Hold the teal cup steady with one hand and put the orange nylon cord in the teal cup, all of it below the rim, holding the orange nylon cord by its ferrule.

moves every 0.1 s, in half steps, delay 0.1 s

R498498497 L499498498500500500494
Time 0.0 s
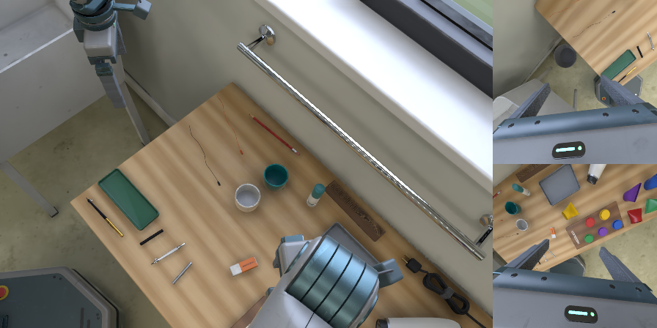C566 R523663260500600500513500401128e466608197 L439685378500600500513500401128e359630407

R496504508502498496500 L507502495500504500500
R491514523506494491492 L519508489500512500486
R488532547510488483500 L541518482501524502500
R485548571515482475494 L562528474501536502487
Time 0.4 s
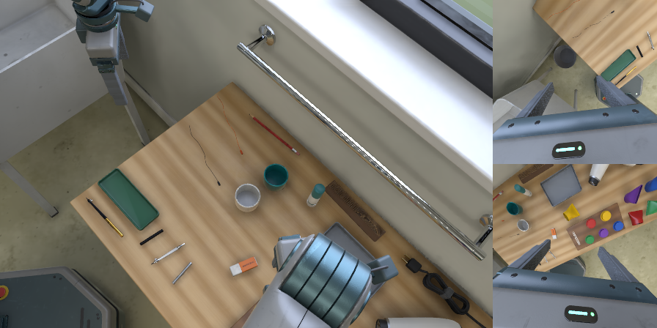C566 R522665263504600502516501401120e466608195 L441686378500600500508500400109e362629407

R486562589519476468500 L577538471502546503500
R482568602521474464495 L586544470502550503487
R483568606523474463500 L588546469504552502500
R482568609523472463495 L589546468503552501486e601488470
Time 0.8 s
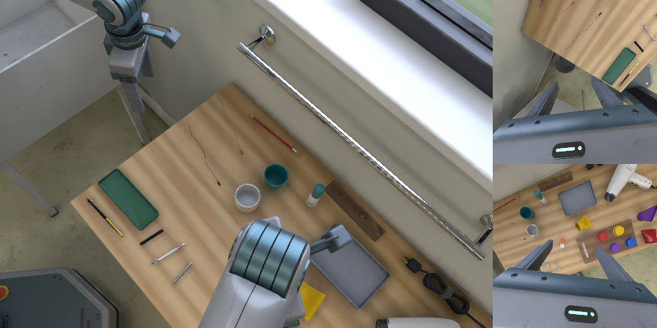C566 R521676278521597513529506404110e468612193 L454693373497600501483501402083e377627404

R485568609523472463500 L588546469503552501500
R485568609523472463494 L589546471501552502487
R487570608523472463500 L589548471501552502500
R488570610523472463495 L589550471501552502487
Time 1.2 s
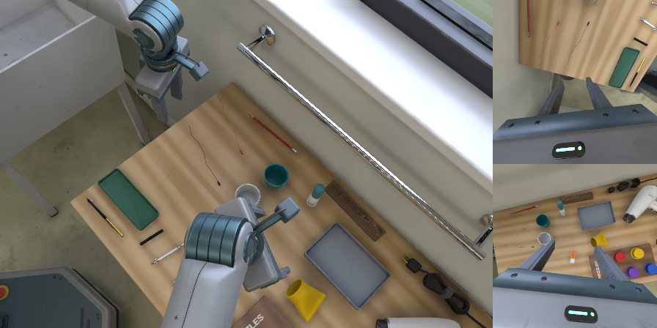C566 R519687295537589527544509411099e469619195 L468700369496600503456501410056e392626398

R491570608523472463500 L589552471503552501500
R494570608524472461495 L587552472503552501487e594512450
R496572607523472460500 L587554472503552501500
R500572607523474460500 L586554473503552501496
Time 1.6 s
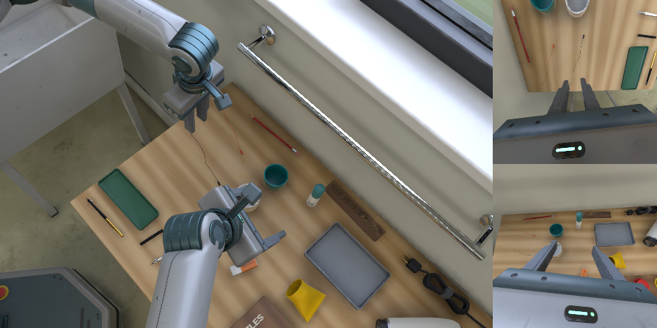C566 R519699312548576543559509420089e470629201 L482709364496600504432500427030e406628391

R505572606522474461500 L584558474503552501500
R511572601523474463500 L582560475503552501500
R517570595521474464500 L576562480501550502500
R522566582519478468500 L565562482501544502500
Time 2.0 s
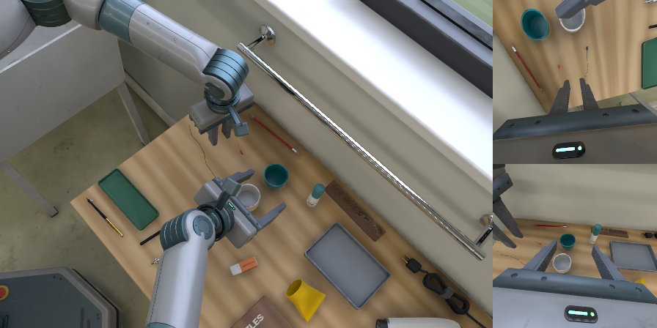C566 R520710329555560559571504430089e469645209 L495719361496600507414500449026e419633382

R522556565515484475500 L551556489503534501500
R522544546 L534550493502520499500
R516528528 L521536498
R509514513
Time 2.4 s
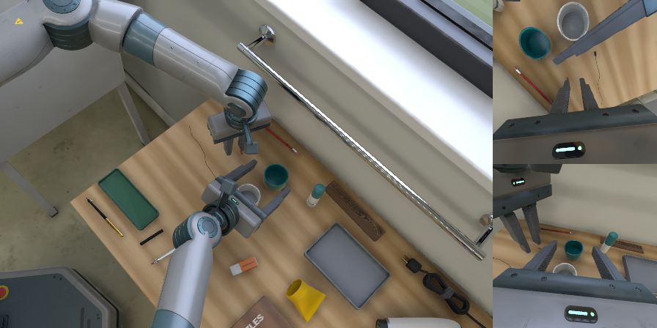C566 R524719338556551566576501435089e465658215 L502728360496600508408499462026e425638376

R505504504
hold
hold
hold
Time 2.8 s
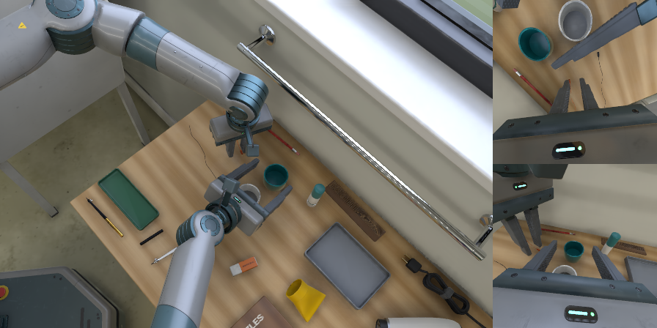C566 R525719339556550566576500435089e465659216 L503729360497600508407500462026e426639376

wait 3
R497496495 L495494496
hold
R497496495
L498496497
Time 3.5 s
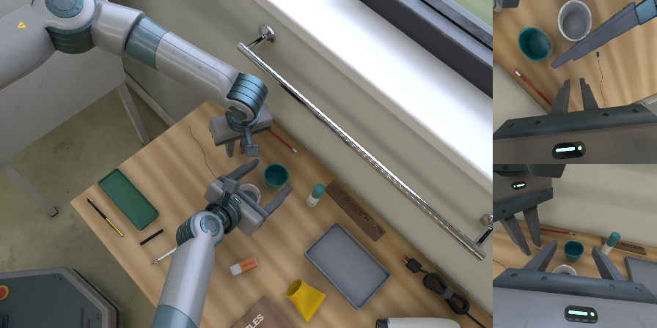C566 R524719339556550566576500435089e465659216 L503728359497600508408500462026e425639376

hold
hold
R505508507 L500508500500500500495
R512520518500500500494 L504520502500502500488e513512487
R518538526 L510532508
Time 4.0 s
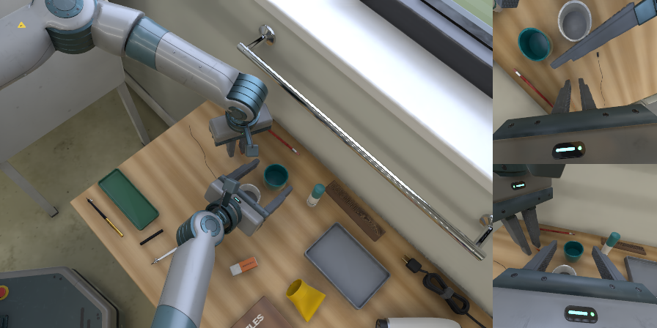C566 R525720340556550566576501435085e464660217 L503730360497600508407500462014e426639376

R519548528499500498491 L513534513
R515548519 L513530515
R508540512 L511520512502500499500
R502524503 L506510505
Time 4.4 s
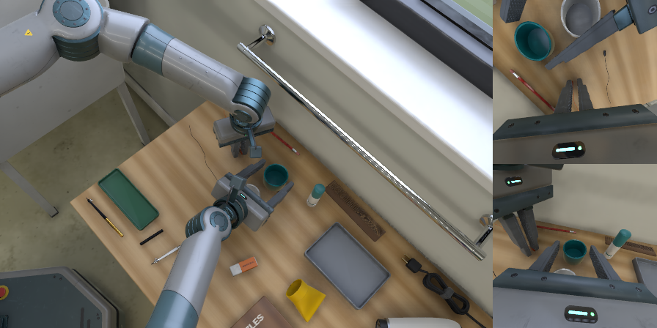C566 R528728344556550566576500435076e460665225 L505735362496600507407499463014e428642374

hold
L500500500
R496500498500500500479 L499498498500500500486
hold
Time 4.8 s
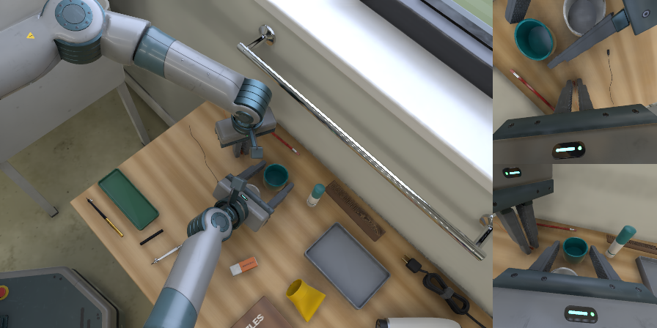C566 R528730344556550566576500435068e459666225 L506736362497600508407500463009e428643374

hold
R498498497
hold
R498498497500500500496
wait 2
L495488496
L490478492
L484458487502498499500
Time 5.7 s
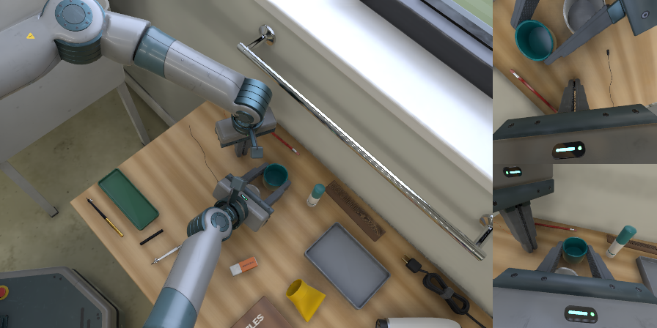C566 R528730344556550566576500435059e459666225 L505735362497600508407500463004e428642374

L480438482501496497500
L481412476499492496500e482454517
L482390474498488494500e476440519
L488374472498484489500
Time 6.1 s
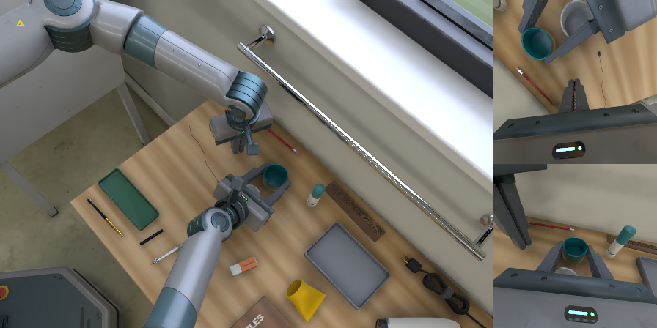C566 R528730344556550566576500435059e459666225 L503723359499600508409502460004e424635378

L495364472499480488500
L509358474498476487500
L525356476499474484500e497438492
L542362473498472482500e510438479
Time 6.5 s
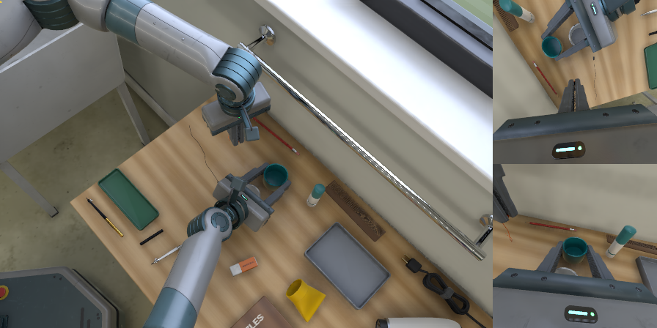C566 R528730344556550566576500435059e460666225 L504702355506600507414508449004e420625380

L556370469498472482500
L572388460498472482500
L584406452499472484500
L589430446499474484500
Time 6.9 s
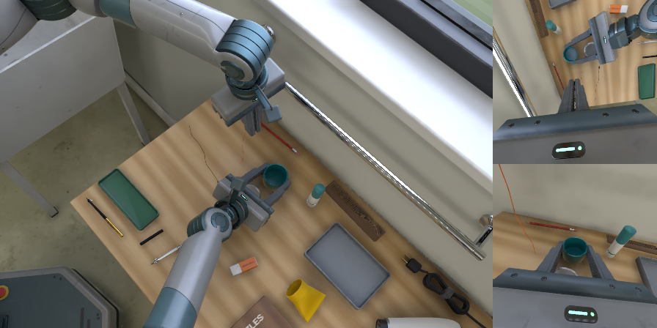C566 R528730344556550566576500435059e459666226 L514684350513599507424515436004e424617374

L588450445500478486500
L578468447501484487500
L563484454500488490500
L544494465500492493500
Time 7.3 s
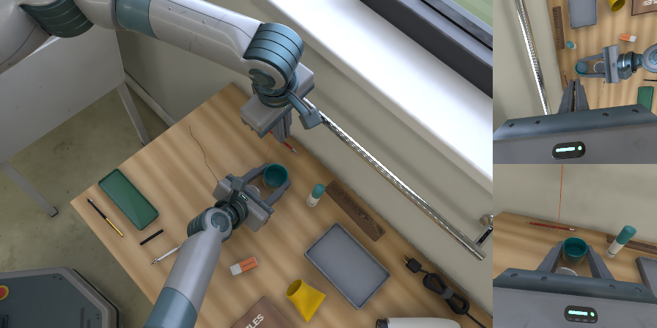C566 R528730344556550566576500435059e459666226 L527678342519598508433519429004e433615363

L528500474
hold
hold
hold
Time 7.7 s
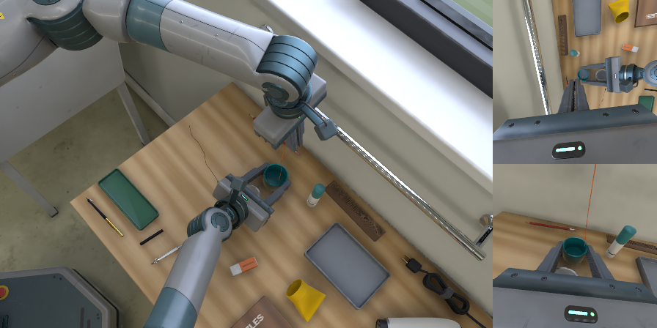C566 R528730344556550566576500435059e459666226 L531678339520598509434520427004e436616359

hold
hold
hold
hold
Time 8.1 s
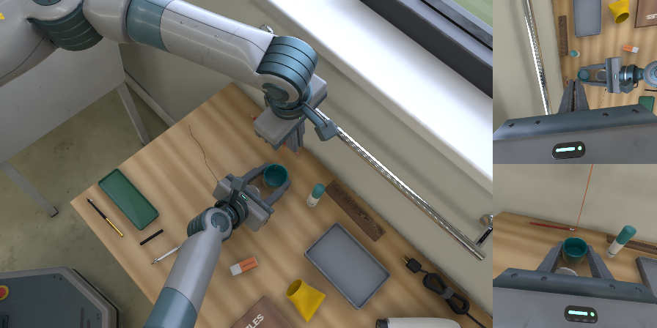C566 R528730344556550566576500435059e459666226 L531678339521597508434520427004e436616359

hold
hold
hold
hold
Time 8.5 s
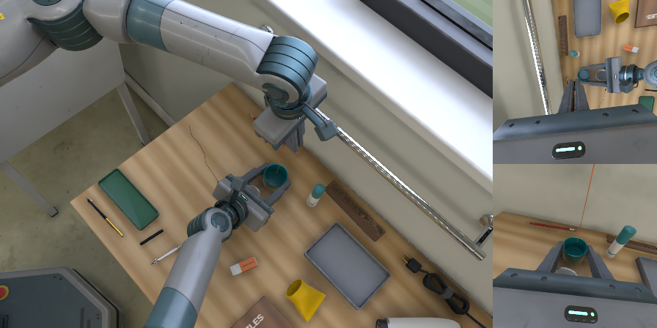C566 R528730344556550566576500435059e459666226 L531678339521598508434520427004e436616359

hold
hold
hold
hold
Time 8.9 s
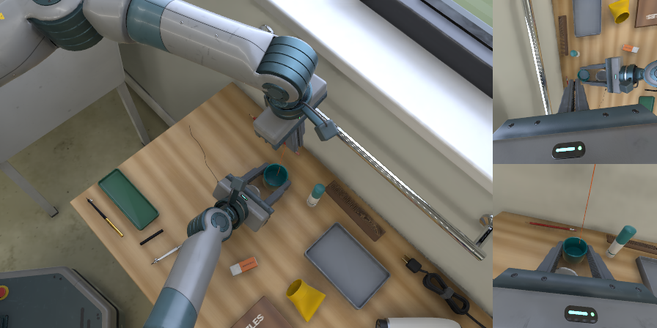C566 R528730344556550566576500435059e459666226 L531678339521598508434520427004e436616359

hold
hold
hold
hold
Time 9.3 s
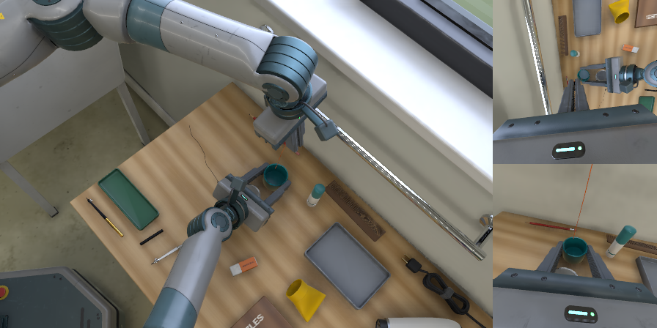C566 R528730344556550566576500435059e459666226 L531678339521598508434520427004e436616359

hold
hold
hold
hold
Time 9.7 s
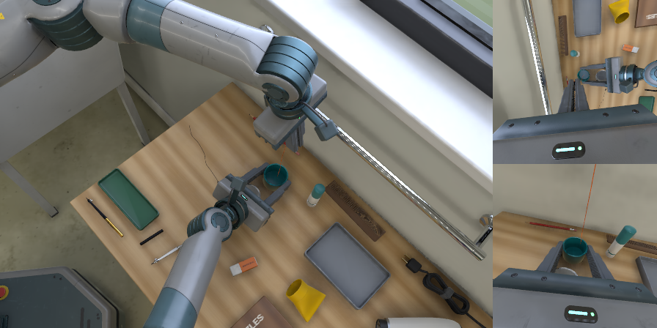C566 R528730344556550566576500435059e459666226 L531678339521598508434520427004e436616359

hold
hold
hold
hold
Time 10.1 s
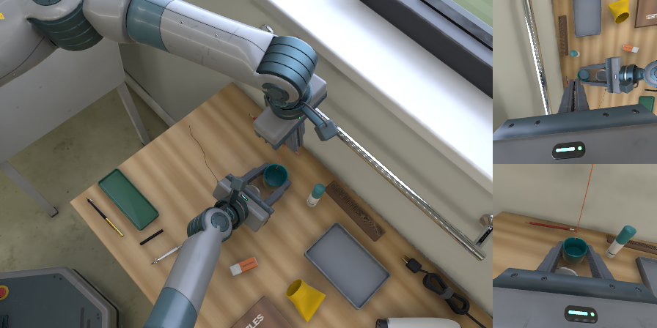C566 R528730344556550566576500435059e459666226 L531678339521598508434520427004e436616359

hold
hold
L495520511509498496500e498500501
L490542524518498495500e494506509
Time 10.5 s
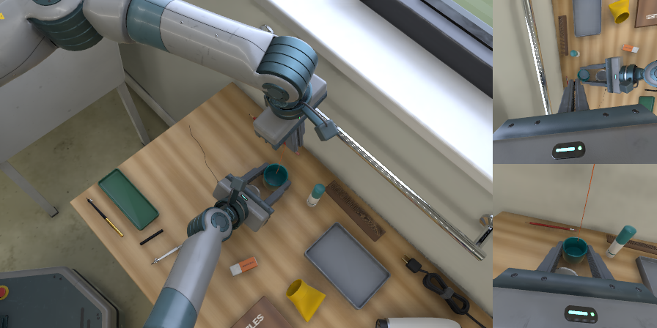C566 R528730344556550566576500435059e459666226 L531678339521597509435521427004e435615359

L487554538520498494500
L484552537
L474550498507500495500
L466550453505500497500
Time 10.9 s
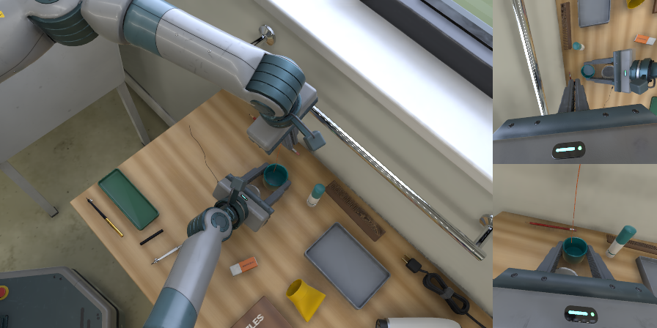C566 R528730344556550566576500435059e459666226 L529687344524596517436529429004e433617363

L483552422507500495500
L513552421507500495500
L545554452505500497500
L560556488505500497500e545542445
